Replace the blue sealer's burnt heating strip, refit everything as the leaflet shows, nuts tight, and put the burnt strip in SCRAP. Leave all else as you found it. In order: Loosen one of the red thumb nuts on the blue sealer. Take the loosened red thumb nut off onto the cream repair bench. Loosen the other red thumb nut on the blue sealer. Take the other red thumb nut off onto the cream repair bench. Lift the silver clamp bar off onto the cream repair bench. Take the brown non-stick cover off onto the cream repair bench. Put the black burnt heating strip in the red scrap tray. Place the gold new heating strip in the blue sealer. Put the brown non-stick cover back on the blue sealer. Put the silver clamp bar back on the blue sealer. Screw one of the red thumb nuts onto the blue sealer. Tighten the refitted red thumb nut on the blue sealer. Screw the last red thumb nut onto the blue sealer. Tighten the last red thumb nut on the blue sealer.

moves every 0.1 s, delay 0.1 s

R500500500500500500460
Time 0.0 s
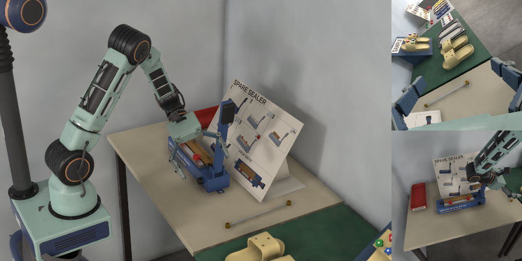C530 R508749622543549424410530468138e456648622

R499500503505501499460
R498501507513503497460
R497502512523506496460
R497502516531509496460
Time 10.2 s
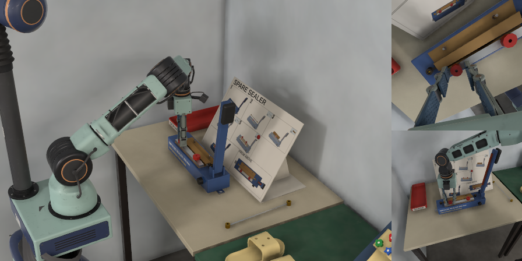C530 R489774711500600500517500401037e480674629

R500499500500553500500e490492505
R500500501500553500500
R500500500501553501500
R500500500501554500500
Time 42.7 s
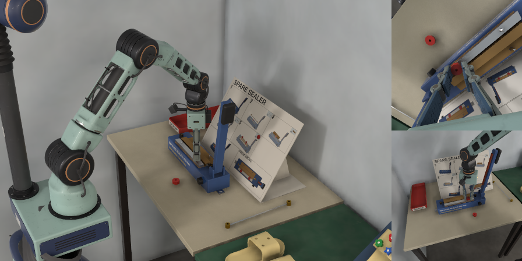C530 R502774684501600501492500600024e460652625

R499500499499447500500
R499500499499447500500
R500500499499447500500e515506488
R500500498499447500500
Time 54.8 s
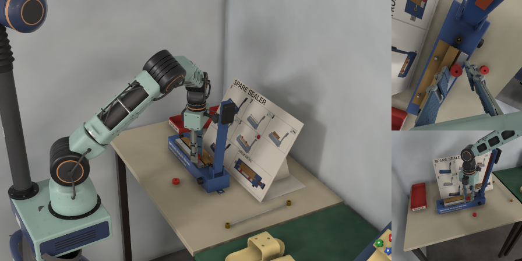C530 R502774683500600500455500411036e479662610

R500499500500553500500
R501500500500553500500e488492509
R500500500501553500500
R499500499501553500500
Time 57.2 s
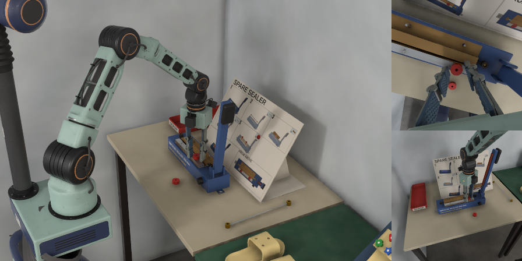C530 R502774684500600500583500444036e447652638

hold
hold
R500500500500500500464
hold
hold
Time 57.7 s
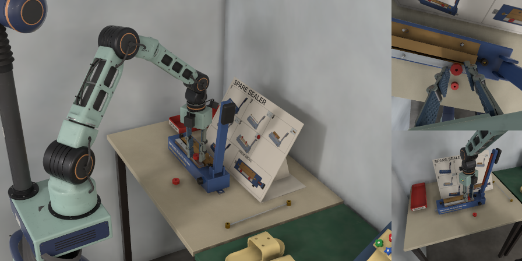C530 R502774684500600500581500441034e446652639

hold
hold
hold
R500500500500496500500
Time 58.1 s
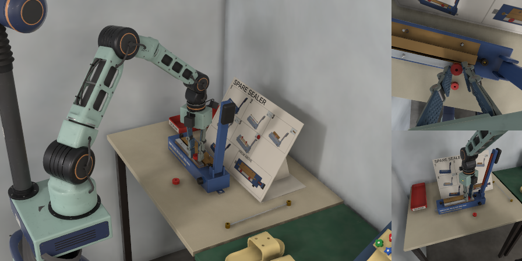C530 R502774684500600500581500441026e446652639

R500500500500477500500
R500500500500457500500
R500500500500448500500
R500500500500447500500
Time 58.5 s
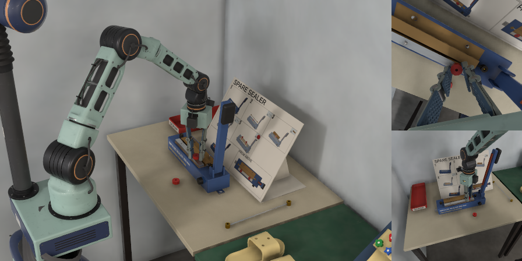C530 R502774684500600500596500472025e448652637

R500500500500446499500e513499488
R499500500500447499500
R499500500500447500500
R499500500500446500500
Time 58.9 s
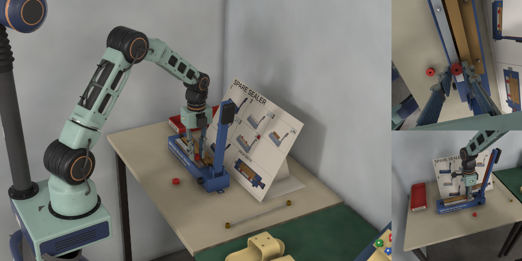C530 R502774684500600500586500551026e454652632

R499500500500446500500
R499500500500448500500
R499500499499448500500
R499500499499447500500e514503488
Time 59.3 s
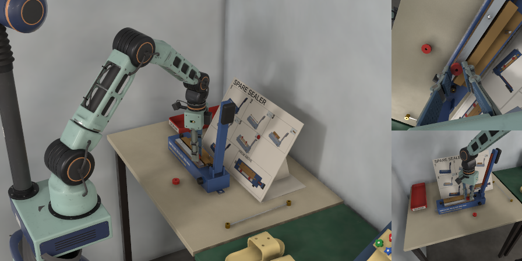C530 R502774684500600500531500595026e458652627

R499500499499447500500
R499500499499447500500
R499500498499447500500
R499500498499447500500
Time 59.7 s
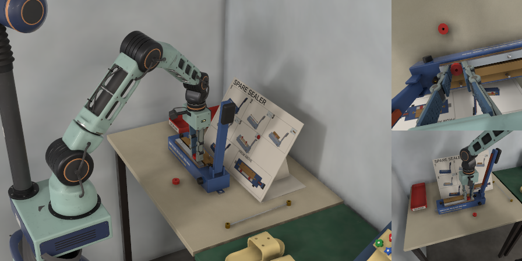C530 R502774684501600501444500583025e464653622

R499500498498447500500
R500500498498447500500
R500500498499447499500
R500500498499447499500e514508487
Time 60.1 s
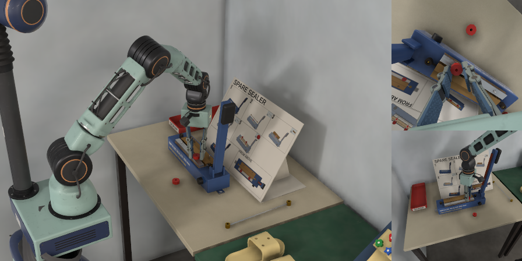C530 R502774684500600500401500516025e469656618

R500500498499447499500
R501500498499447500500
R501500498499446500500
R502500498500447499500
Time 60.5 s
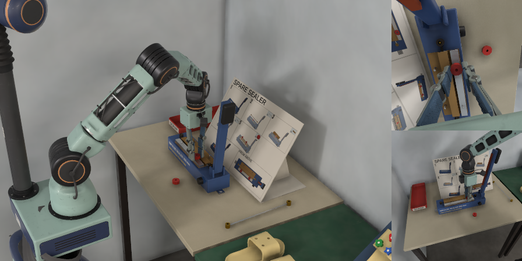C530 R502774684500600500415500447025e475660613

R502500498500447499500
R502500498499447499500
R502500499499447499500e515514489
R502500499500446500500
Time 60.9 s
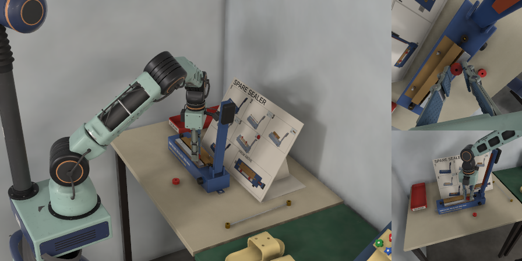C530 R501774684500600500481500402025e480664608

R503500499499447500500
R502500499499447499500
R502500500500447499500
R502500500500450499500
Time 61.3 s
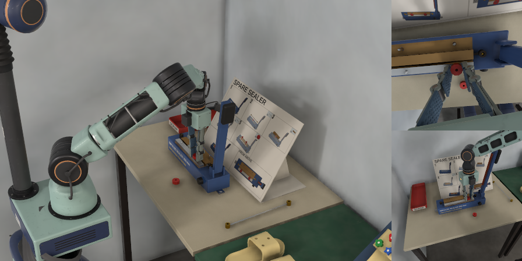C530 R501774684500600500566500425025e486670604

R502500500500470499500
R502500500500490499500
hold
hold
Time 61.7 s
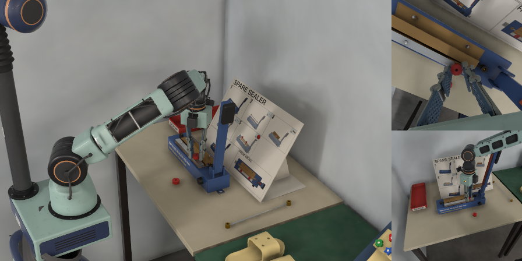C530 R501774684500600500593501464025e489673602

R502501500500500499511
hold
R501501500
hold
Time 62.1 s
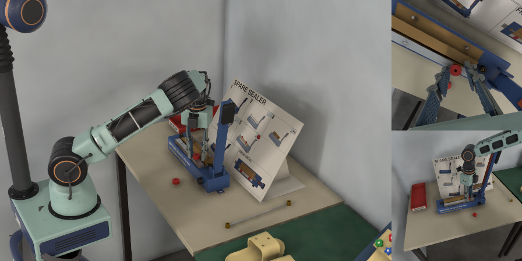C530 R502774684500600501594500465036e489673602

R499500500500513500500e499499502
R500500500500535500500
R500500500500549500500
R499500501500552500500
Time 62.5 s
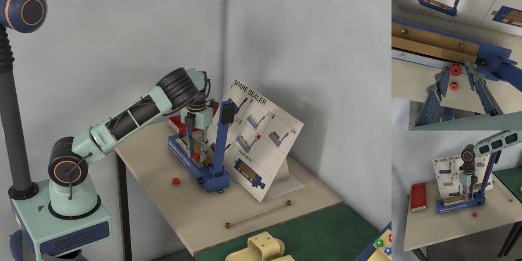C530 R502774684500600500576500435037e488672603

R500500500501553501500
R500500500501553500500e490488506
R500499500500553500500
R500500500500552500500
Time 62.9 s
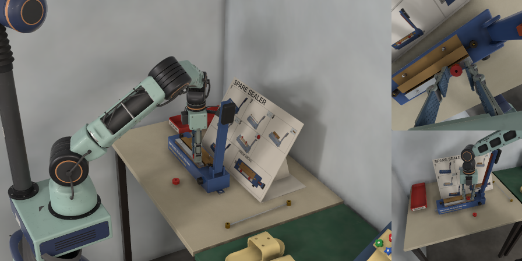C530 R502774684500600500505500400037e483666607

R500500500501554500500
R500500500501553500500
R500499500500553501500
R500500500500553501500
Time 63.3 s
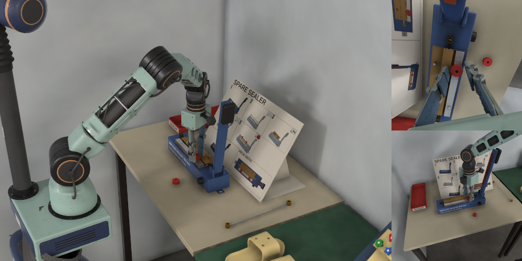C530 R502774684500600500430500428037e477660611

R500500500500553500500
R499500500500554500500e488493509
R499500500501553500500
R500500500501553500500
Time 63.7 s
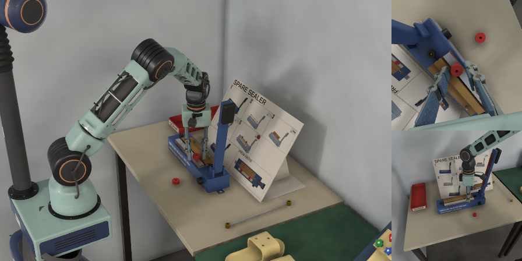C530 R502774684500600500400500492037e471657616

R500500500500553500500
R500500500500552500500
R500500500500553500500
R500500500500553501500
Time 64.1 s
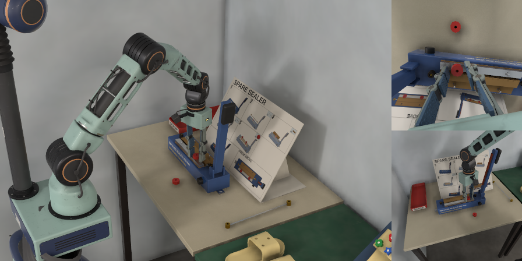C530 R502774684500600500433500574037e465654621

R500499500501553500500
R500500499500552500500
R499500500500553500500
R500500501500554500500e490498508
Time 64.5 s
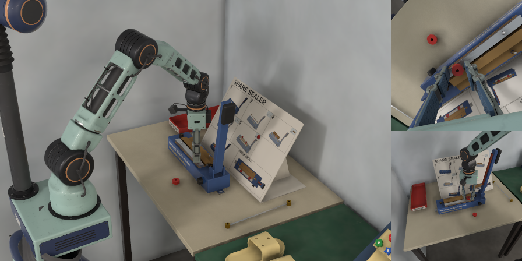C530 R502774683500600500497500600037e460652626

R500500500500553500500
R500500499500553500500
R499500500501553500500
R500500500500553500500
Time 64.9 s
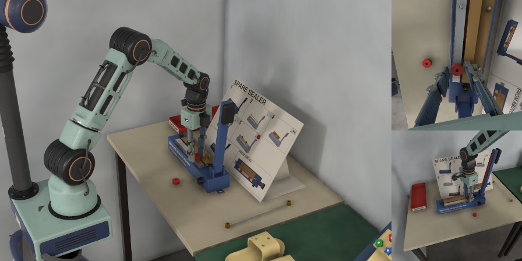C530 R502774684500600500578500562037e455652630

R500500500500553500500
R500501500500553500500
R500500499500552500500
R500500500500553500500
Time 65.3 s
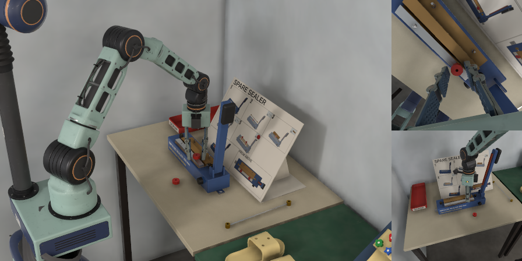C530 R502774684500600500599500485037e450652635

R500500500500541500500
R500500500500519500500
hold
hold
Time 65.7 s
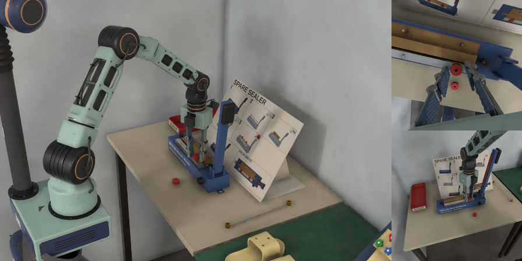C530 R502774683500600500581500441037e446652639

R499500500500499499463
R500500500
hold
hold
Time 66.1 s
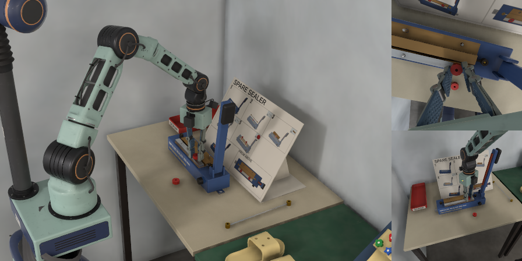C530 R502774684501600500581500442025e446652639

hold
hold
R500500500500496500500
R500500500500478500500e508499493
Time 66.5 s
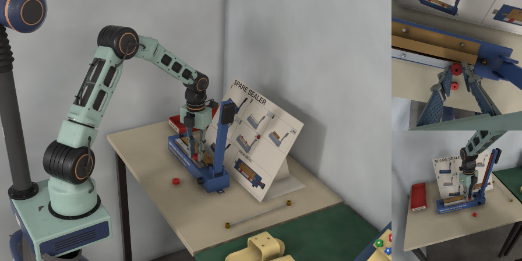C530 R502774684500600500582500442024e446652639

R500500500499457500500
R500500500499448500500
R500500500500448500500
R500500500500447500500
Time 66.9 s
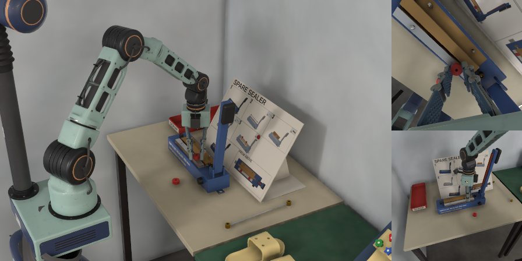C530 R502774683501600500600499502024e450652635

R500500500500446500500
R499500500499446500500
R499500500499447500500
R499500500499447500500
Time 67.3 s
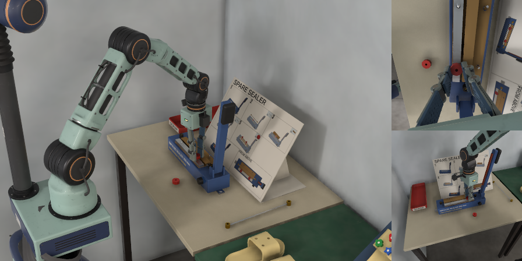C530 R502774684501600500567499574024e454652631

R499500500499447501500e515502487
R498500500499446501500
R498500499499447500500
R498500499499447500500
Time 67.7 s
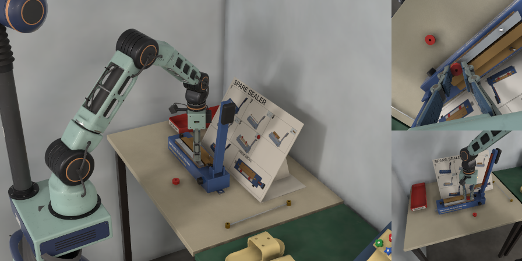C530 R502774684501600501491499600024e460652626

R499500499499447500500
R499500498498447500500
R499500498498447500500
R499500498498447500500
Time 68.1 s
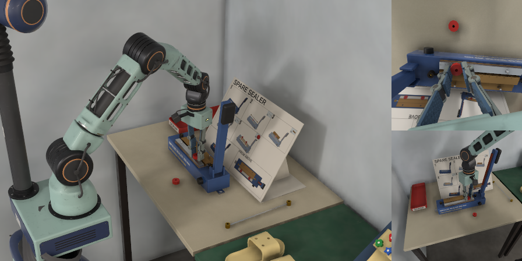C530 R502774684500600501421499562024e465654621

R499500498499447499500e514507488
R500500497499447499500
R500500497499447499500
R500500497499447499500
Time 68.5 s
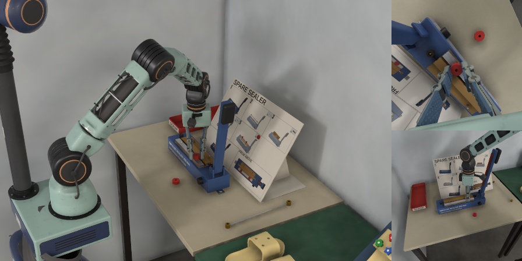C530 R502774684500600501400500495024e471657616

R501500497499448499500
R501500498499447499500
R502500498499446499500
R502500498499448499500e514511488
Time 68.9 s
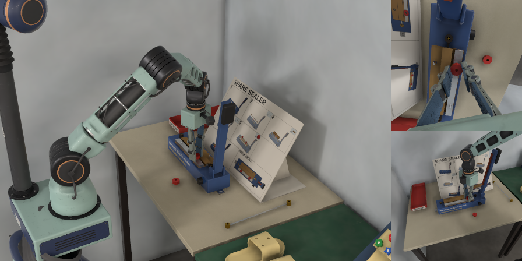C530 R501774684500600500444500417024e477660612

R502500498500448499500
R502500498500447499500
R503500499499447499500
R502500499499447499500
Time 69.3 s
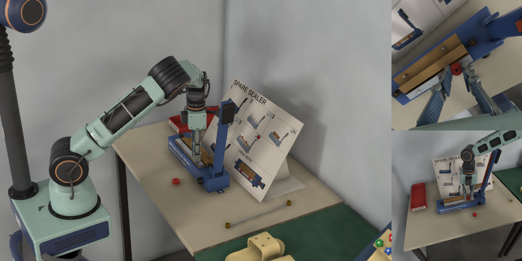C530 R501774684500600500521500402024e482665607

R502500499500447499500e513515490
R502501500500447500500
R502500500500450500500
R502497500500470499500
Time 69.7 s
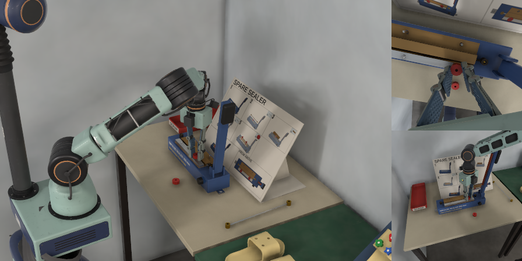C530 R501774684500600500586500448024e488672603

R502494500500490499500
R501495500
hold
hold
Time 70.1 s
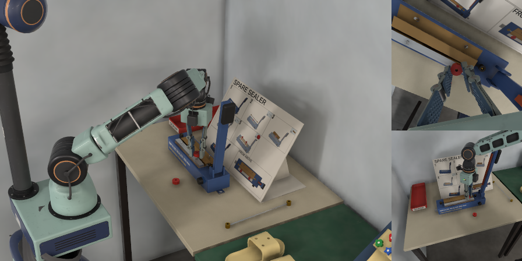C530 R502772683500600500594500465024e489673601

hold
R499492500500502500500
R496483499500506500500
R489484495500518500500
R482491491500530501500
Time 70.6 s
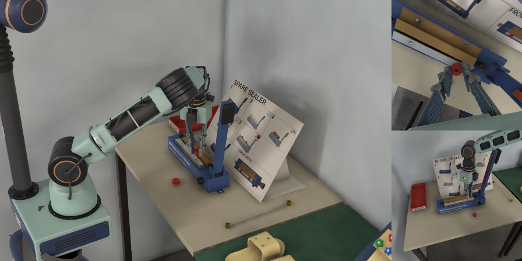C530 R502769684501600500593500462024e487670601

R478496488500538501500e485479494
R477499485500542501500
R479500483500544501500
R482500482500545501500
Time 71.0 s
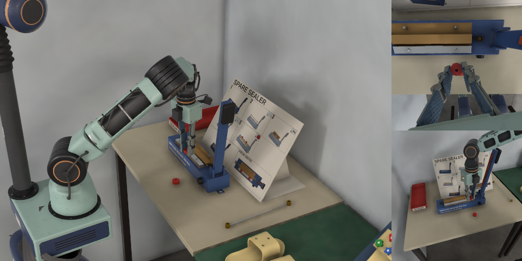C530 R492766678500600500558500419024e480660599

R484500481500545501500
R487500479500545501500
R490499477500545500500
R492500476500544500500
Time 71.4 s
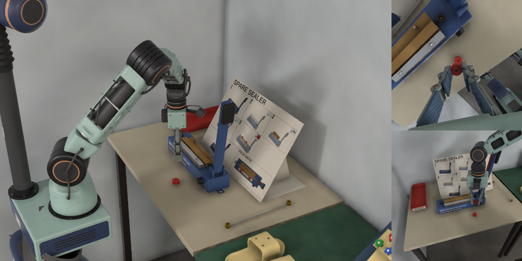C530 R485766670500600500492500400024e468649597

R494500474500544501500
R497502473500544501500
R499515475500539501500
R500531479499532500500
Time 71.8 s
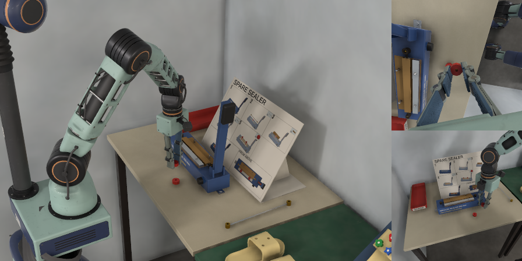C530 R483766660500600500437501422024e456641595

R501542487499520500500
R500545495500508500500e526518515
R500538499
R500528499
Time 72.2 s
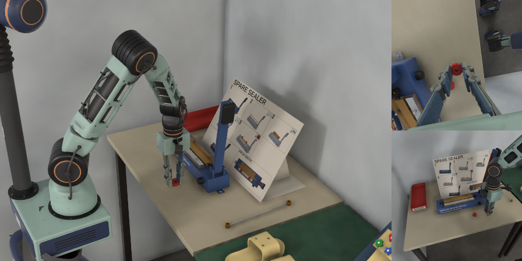C530 R483783652500600500411499454024e463645600

R500517500500500499500
R500509500
R500504500
hold
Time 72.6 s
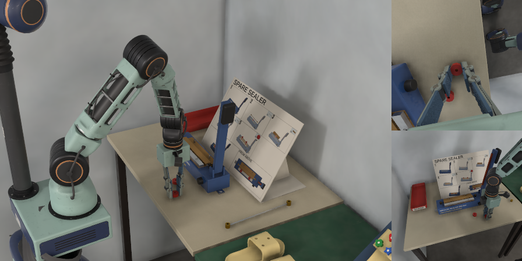C530 R482791652500600500411500454024e467650604

hold
R500502500500500500510
hold
hold
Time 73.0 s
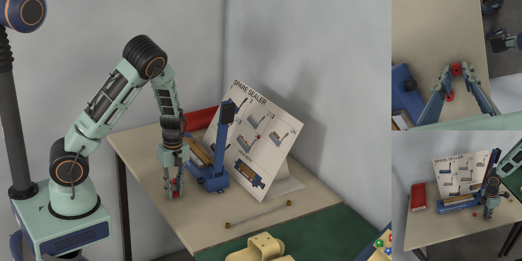C530 R482792652500600500411500454026e467649604

hold
R500495500500501500500
R500485500500504500500
R500471500500512500500
